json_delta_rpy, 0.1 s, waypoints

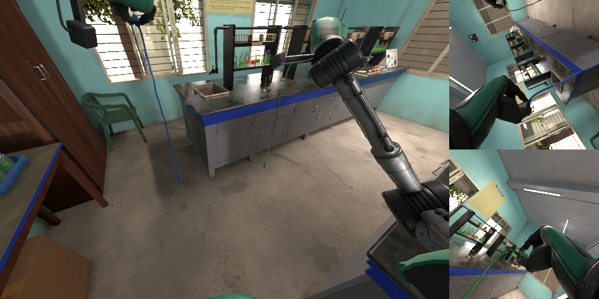R 578 -330 506, 80 -39 -46, 44 -16 88, 1, tips 15 35 124, 17 57 125, 7 45 63, -11 43 56, -22 42 51. L 585 129 572, 88 32 -34, -34 94 0, 1, tips 15 -35 124, 16 -58 125, 7 -45 64, -10 -42 57, -22 -42 52. Base. Head -8 38. Camera 95 -11 559, 77 -11 -63, -14 -99 0

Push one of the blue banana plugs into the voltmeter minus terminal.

{"right": {"position": {"x": 0.5, "y": -0.5, "z": -0.3}, "grip": 0.00, "thumb": {"thumb_x": 2.3, "thumb_y": 15.8, "thumb_z": -5.0}, "index": {"index_x": 2.0, "index_y": -15.4, "index_z": -6.0}, "middle": {"middle_x": -0.1, "middle_y": 0.1, "middle_z": 0.4}, "ring": {"ring_x": 0.3, "ring_y": -0.4, "ring_z": 0.0}, "little": {"little_x": 0.7, "little_y": -0.9, "little_z": 0.7}}, "left": {"position": {"x": 0.8, "y": -1.5, "z": -1.0}, "rotation": {"roll": 0.0, "pitch": 0.1, "yaw": 0.0}, "grip": 0.00, "thumb": {"thumb_x": 0.8, "thumb_y": -7.3, "thumb_z": -2.0}, "index": {"index_x": 1.1, "index_y": 6.8, "index_z": -2.2}, "middle": {"middle_x": -0.2, "middle_y": 0.0, "middle_z": -0.6}, "ring": {"ring_x": -0.1, "ring_y": 0.0, "ring_z": -0.1}, "little": {"little_x": 0.6, "little_y": 0.4, "little_z": -0.4}}, "base": {"forward": 35.7, "left": 6.0, "turn_left": -0.6}, "head": {"pan": 0.7, "tilt": -0.2}}
